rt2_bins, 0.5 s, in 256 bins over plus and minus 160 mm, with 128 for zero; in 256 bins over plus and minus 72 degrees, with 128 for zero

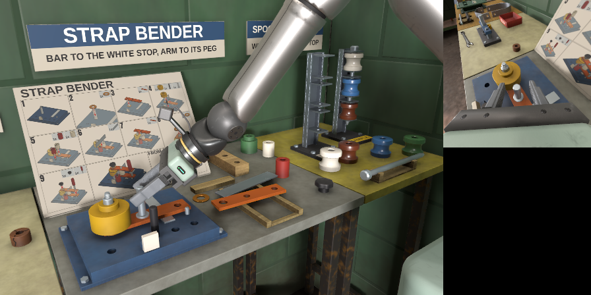R 524 449 92, 34 72 -60, 91 -42 0, 51. Camera -101 646 404, 80 -50 -33, -54 -84 -2

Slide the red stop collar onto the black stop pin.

0 127 109 148 128 128 124 137
